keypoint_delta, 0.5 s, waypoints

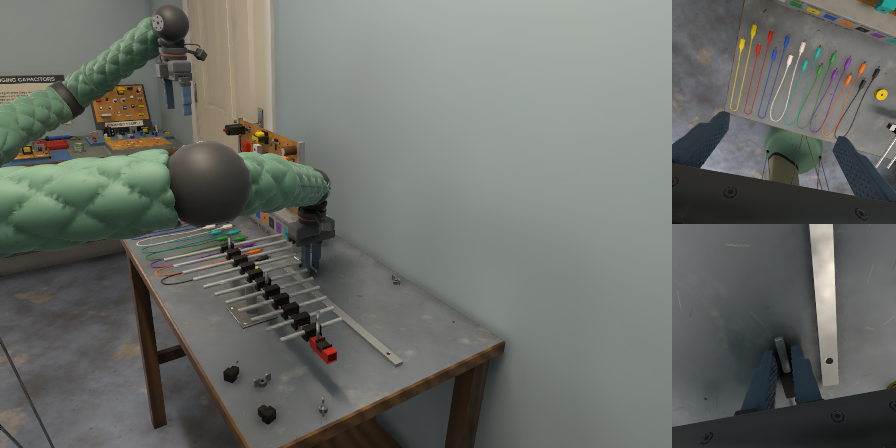R -47 556 1087, 0 100 0, -80 0 -61, 17. L -416 209 1317, 0 100 0, 61 0 -79, 110. Camera 577, 1 38 93, 100 -3 0

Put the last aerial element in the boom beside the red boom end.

R500499499487500489514500510 L499500501500500500500500500
